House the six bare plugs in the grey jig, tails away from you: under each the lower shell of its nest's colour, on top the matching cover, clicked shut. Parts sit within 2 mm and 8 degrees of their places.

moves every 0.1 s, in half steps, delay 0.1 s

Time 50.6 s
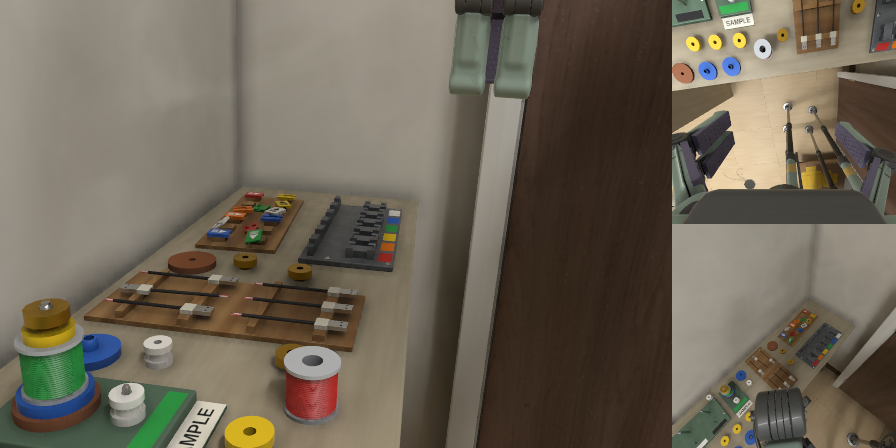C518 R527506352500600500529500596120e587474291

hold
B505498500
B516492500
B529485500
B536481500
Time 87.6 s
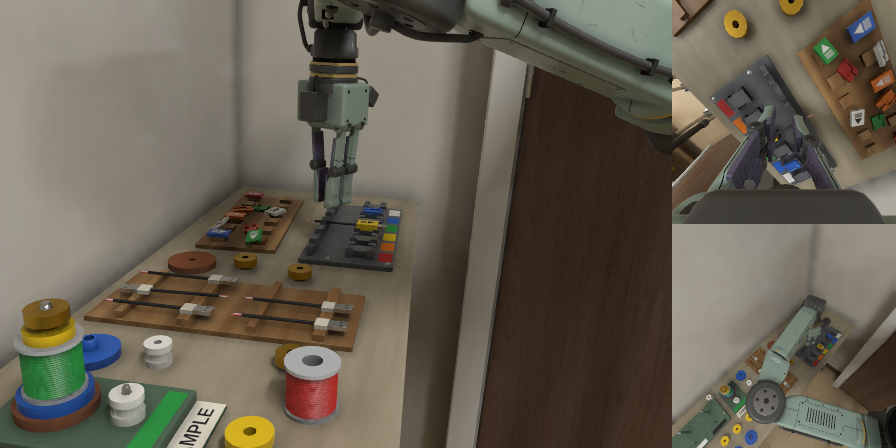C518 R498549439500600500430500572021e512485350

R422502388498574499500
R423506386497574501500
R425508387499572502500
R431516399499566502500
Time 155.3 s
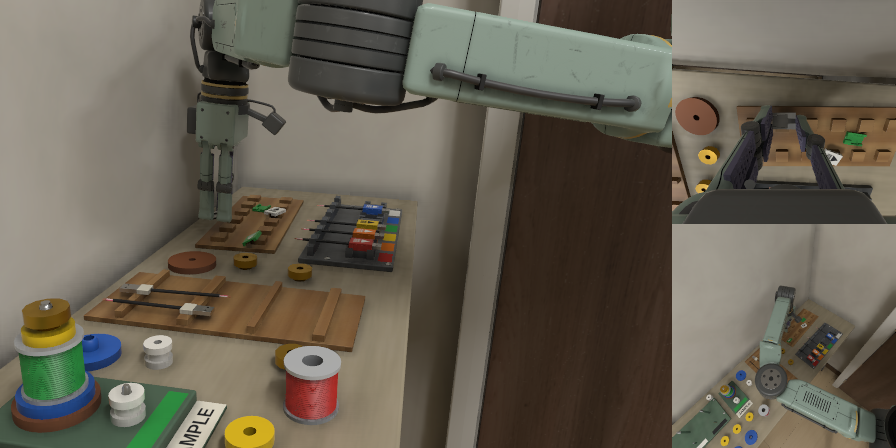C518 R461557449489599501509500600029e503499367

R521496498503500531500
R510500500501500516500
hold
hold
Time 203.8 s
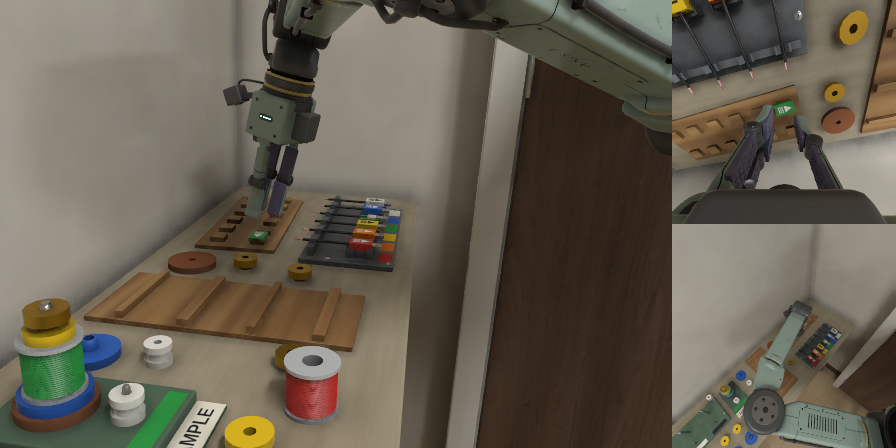C518 R477551437482598507448497415026e514483346

R497492501489604485500
R497508501486604488500
R497520498485602490500
R498528499487588494500
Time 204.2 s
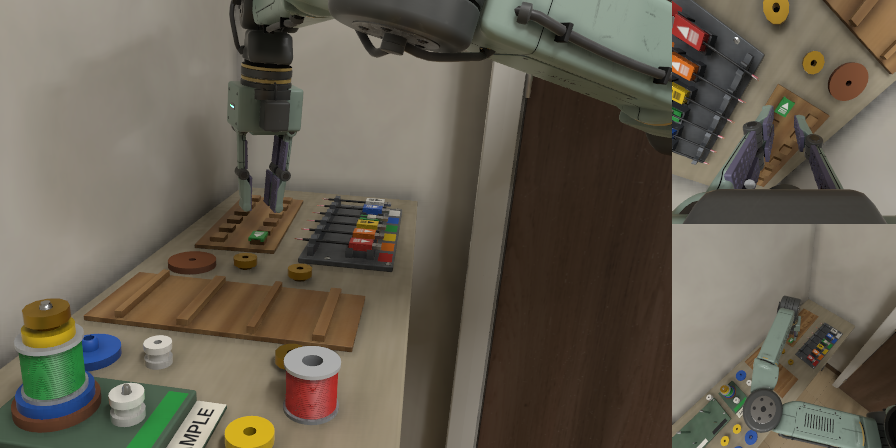C518 R476551437496600507407498464026e512488348

R497528498488570496500
R497524501491548499500
R497514501496526499500
R500508500
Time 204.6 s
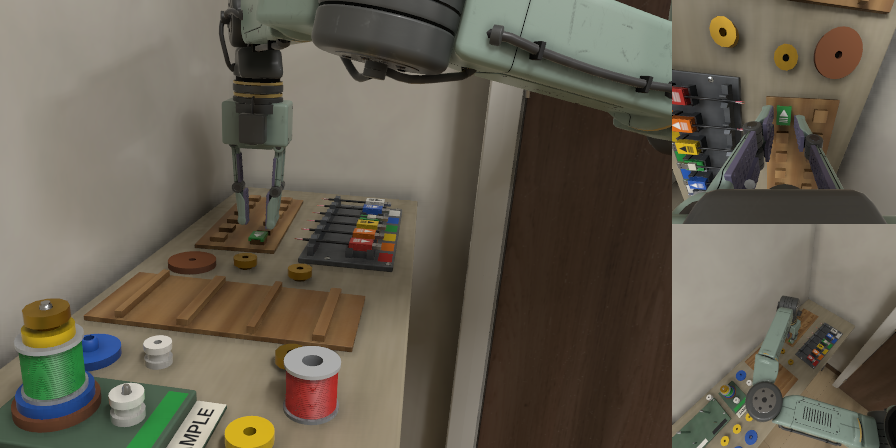C518 R476556437500600500400500507026e509492352

hold
hold
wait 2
R500514500
R502526501
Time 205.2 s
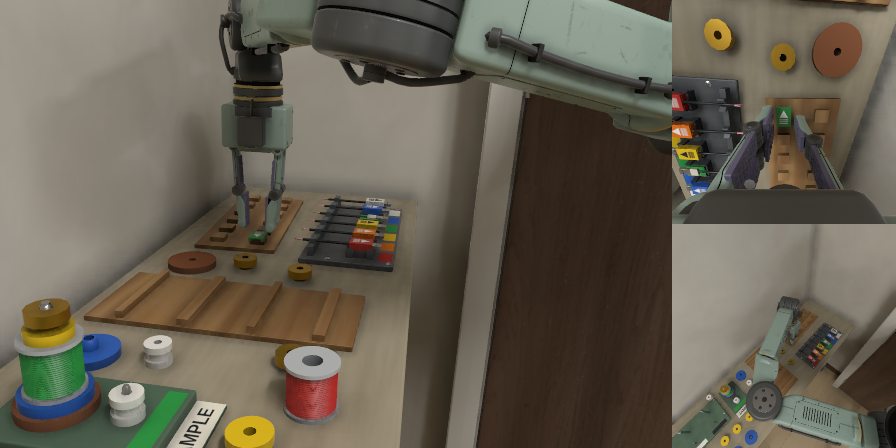C518 R476557437500600500400500509026e509493352

R502526501
R500512500500500500487
hold
hold
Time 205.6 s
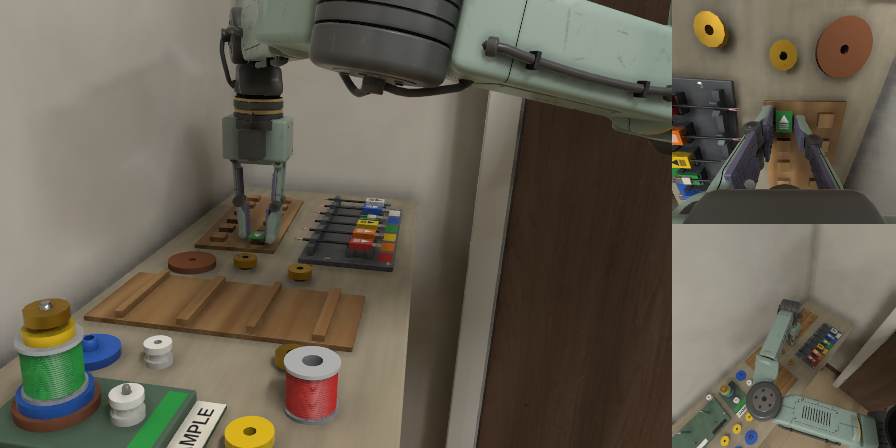C518 R476561437500600500400500509023e508494352

hold
hold
hold
R500498500500500500490
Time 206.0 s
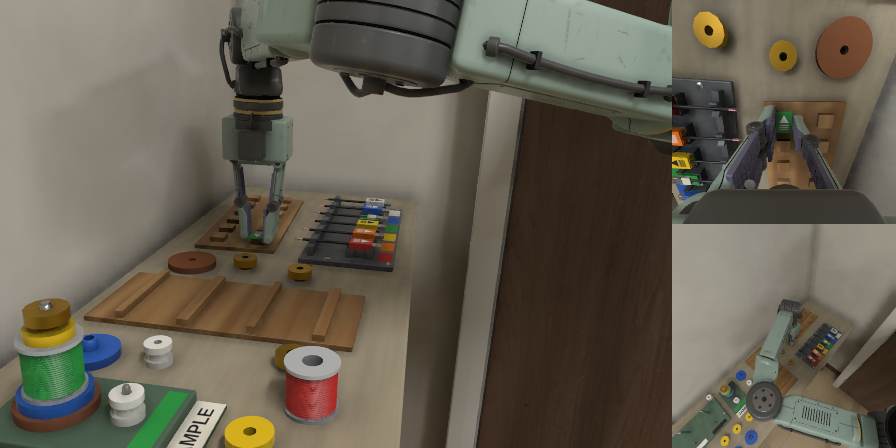C518 R476561437500600500400500509021e508494352

R502490501
R503478502500498500500
R514460507500484500500
R530446516500466500500
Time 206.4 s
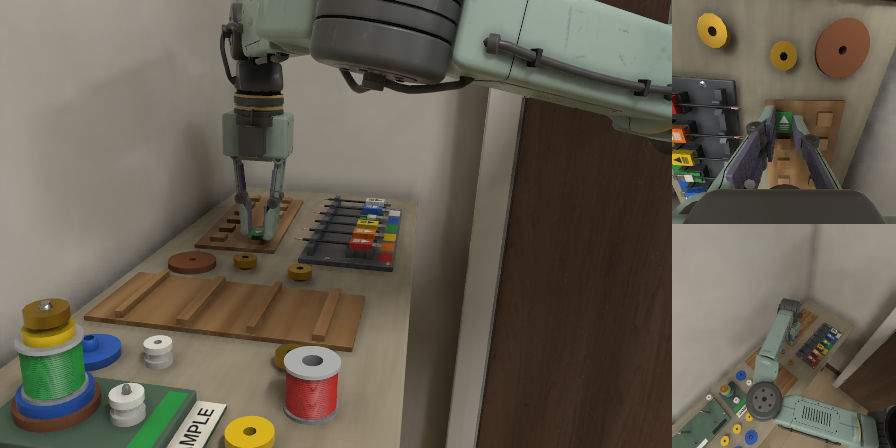C518 R476559437500600500400500509021e508493352

R554452530500440500500
R575472542500418500500
R588488549500404500500
R590496550500400500500
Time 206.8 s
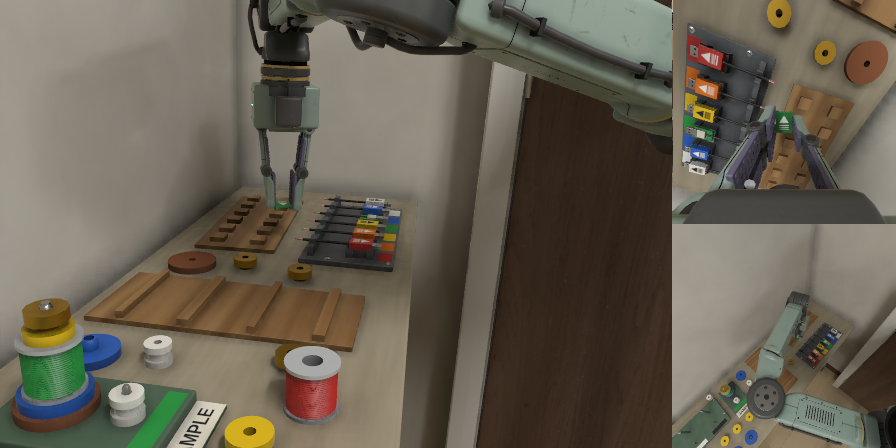C518 R488550443499600500407499463021e510483356

R590508550501402498500e495476538
R588518549501402498500e485508539
R580524543501412498500e485514539
R569522538501424498500e490504539
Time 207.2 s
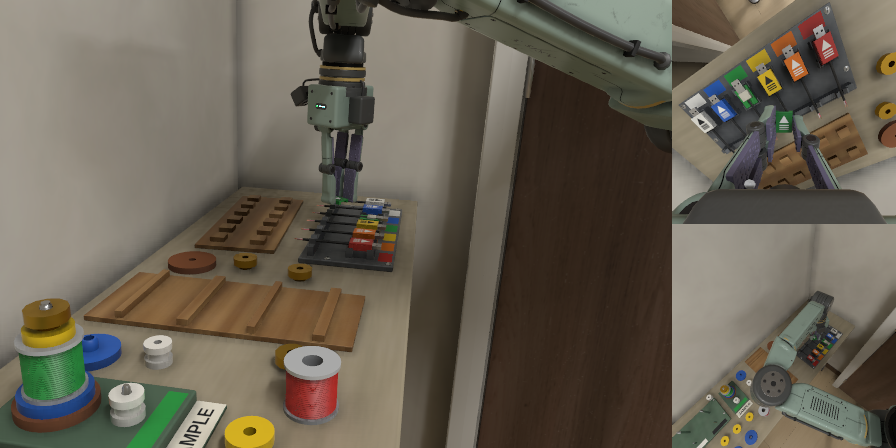C518 R506552453500600500451500413021e508482365

R548516526501444498500
R530512516500464500500
R513508506500482500500
hold
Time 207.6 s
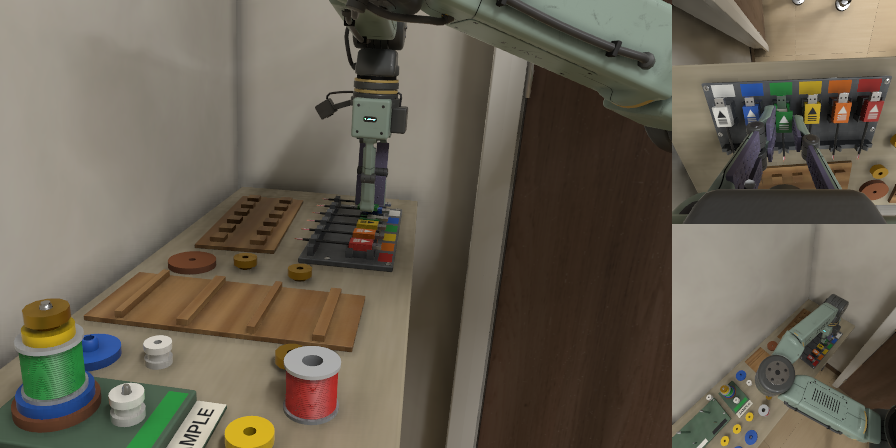C518 R515555458500600500484500401021e507480369

R500498500
hold
hold
hold
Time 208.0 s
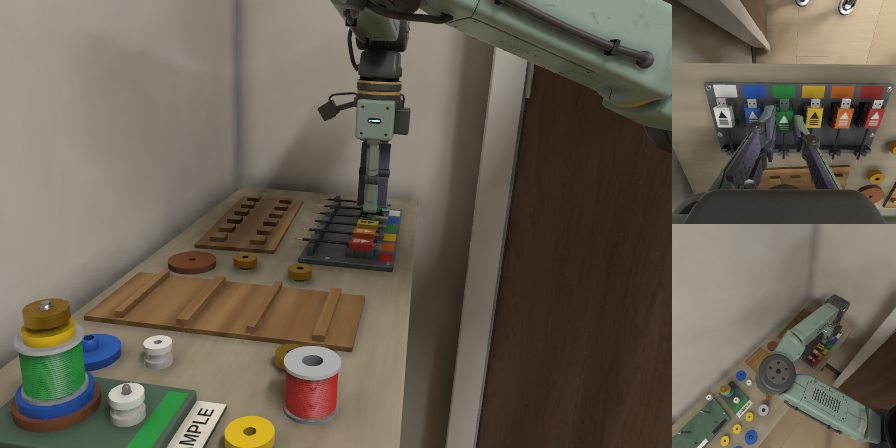C518 R516555458500600500485500401021e507480369

R500504500
R499510502
R499512502
R500510500
R501508498
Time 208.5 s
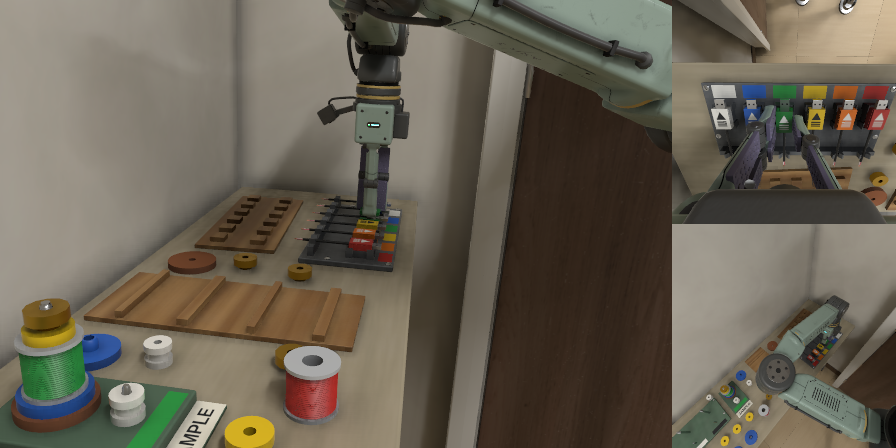C518 R515557458500600500485500401021e507481370

R501508498
R500506500
hold
hold
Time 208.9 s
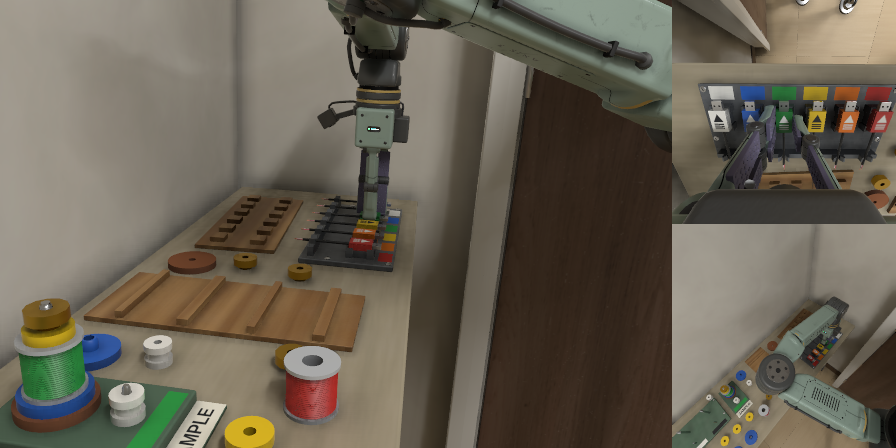C518 R515558458500600500485500401021e507482370

R500508500
R500516500
R500522500
R500526500
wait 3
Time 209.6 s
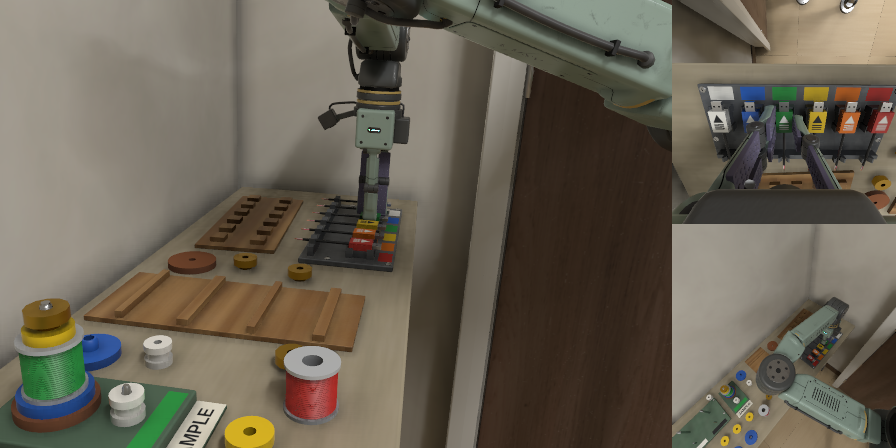C518 R516558458500600500485500401021e507482370

R498516499
R498508499
R500502500
R500498500500500500510
R500498500500500500505
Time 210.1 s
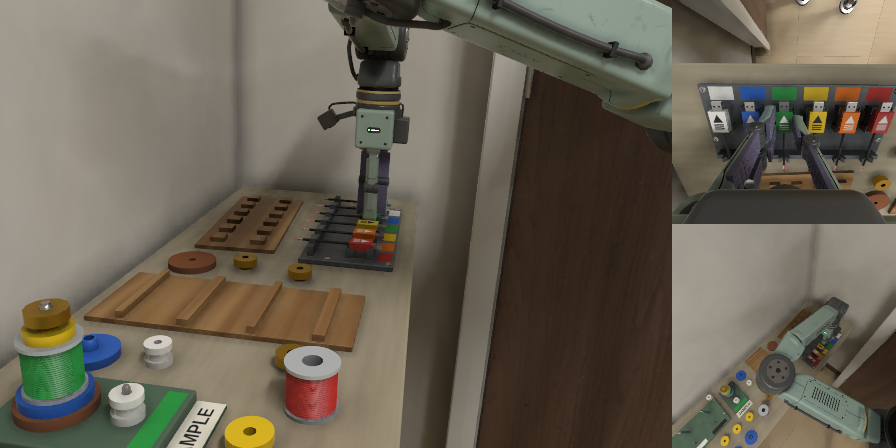C518 R516558458500600500485500401022e507482370

hold
hold
R500498500
R500490500
R500476500500500500540
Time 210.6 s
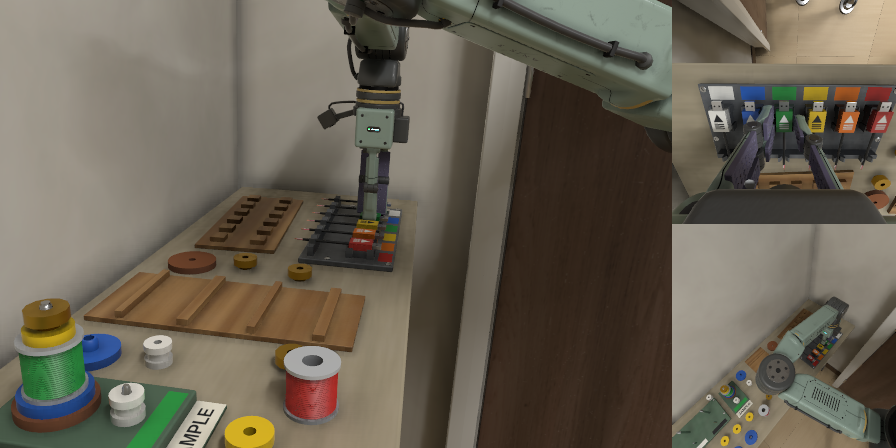C518 R516558458500600500485500401026e507481369

R501442496500500500540e504496488
R502410490500500500540e505496482
R504404483500500500540e509488477
R506418480500500500540
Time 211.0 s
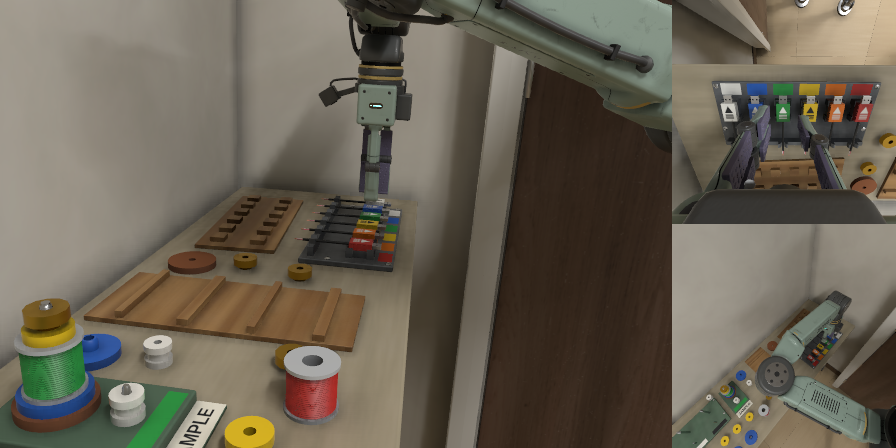C518 R516547457500600500485500401040e508480367

R506438480498500499540
R505456482498500499540e504498488
R502476490498500499534e495518494
R502490494e492522497
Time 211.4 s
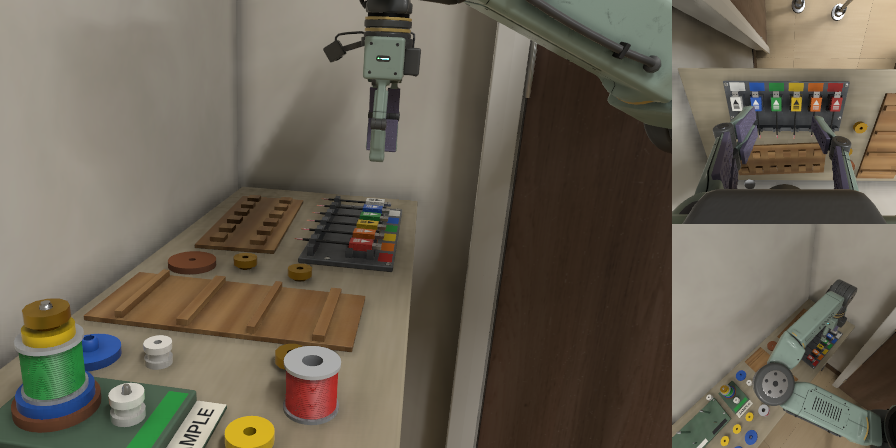C518 R517533453500600500485500401080e509478363

Re496512499
hold
hold
hold
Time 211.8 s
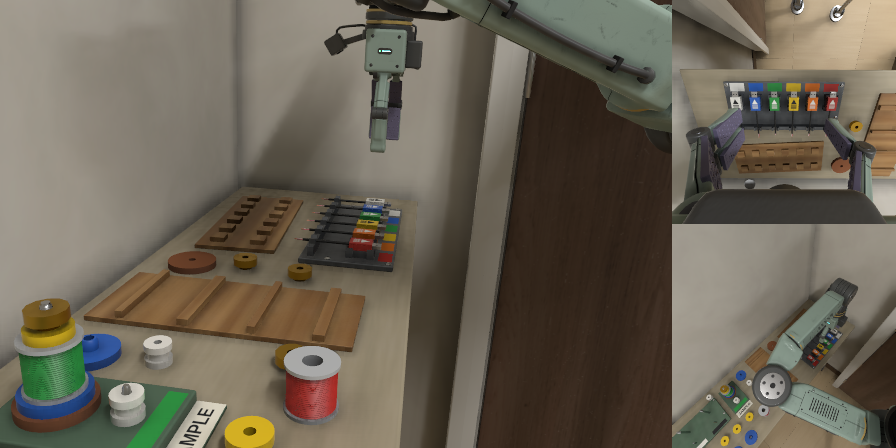C518 R517532453500600500485500401100e509480363

hold
hold
hold
hold
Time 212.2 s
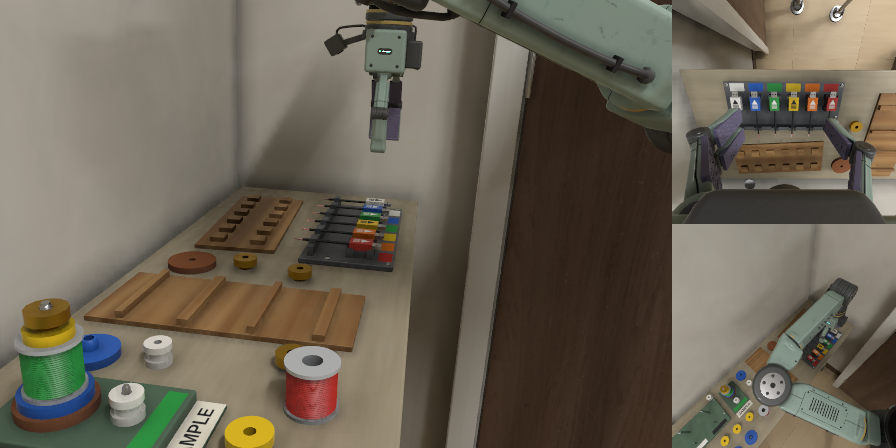C518 R517532453500600500485500401100e509480363

hold
hold
hold
hold
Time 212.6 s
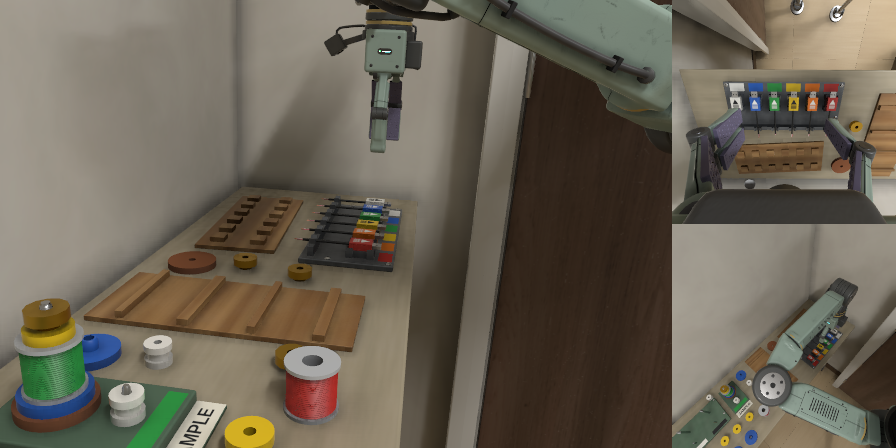C518 R517532453500600500485500401100e509480363

done
